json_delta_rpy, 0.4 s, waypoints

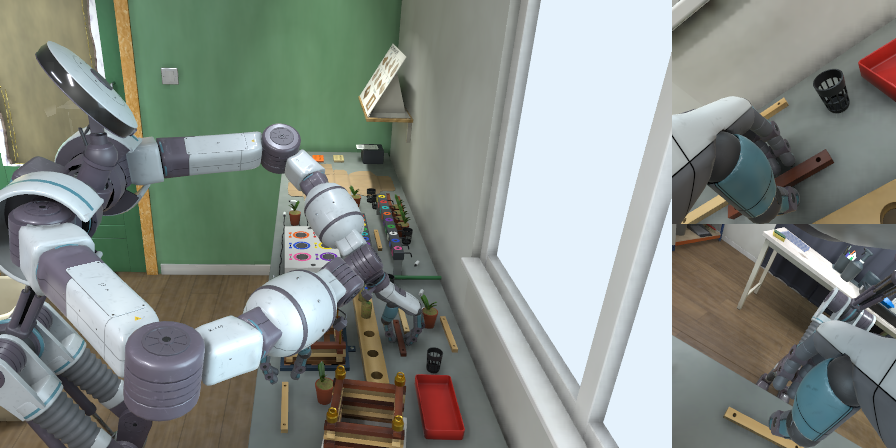R 558 -257 133, 0 0 -100, -100 0 0, 27, tips 21 34 153, 34 82 155, 9 81 154. L 875 30 20, 0 0 -100, -100 0 0, 26, tips 21 -34 153, 34 -81 155, 9 -81 155. Base. Camera 594 -1276 976, 6 90 -42, 100 -5 3

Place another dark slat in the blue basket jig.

{"right": {"position": {"x": -0.1, "y": -0.3, "z": 0.2}, "grip": 0.23, "thumb": {"thumb_x": 0.2, "thumb_y": -0.5, "thumb_z": 0.0}, "index": {"index_x": 0.0, "index_y": 0.7, "index_z": 0.0}, "middle": {"middle_x": 0.0, "middle_y": 0.7, "middle_z": 0.0}}, "left": {"position": {"x": 0.3, "y": 0.3, "z": -0.8}, "grip": 0.13, "thumb": {"thumb_x": 0.0, "thumb_y": -5.0, "thumb_z": 0.0}, "index": {"index_x": 0.0, "index_y": 6.7, "index_z": 0.0}, "middle": {"middle_x": 0.0, "middle_y": 5.7, "middle_z": 0.0}}, "base": {"forward": -0.1, "left": 0.2, "turn_left": 0.0}}
